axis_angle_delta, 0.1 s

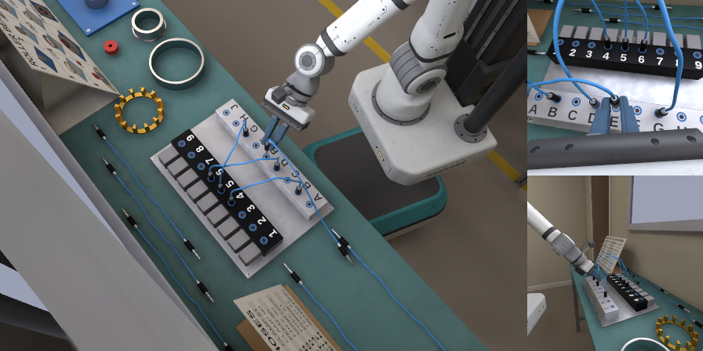R 486 60 115, 57 32 -76, 50 -86 1, 13. Base. Camera 719 547 1195, -16 -35 -92, -93 37 2

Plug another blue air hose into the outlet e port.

position: 0.1 0.1 -0.7; rotation: 0.89 0.46 0.00 1.1; gripper: 0.0
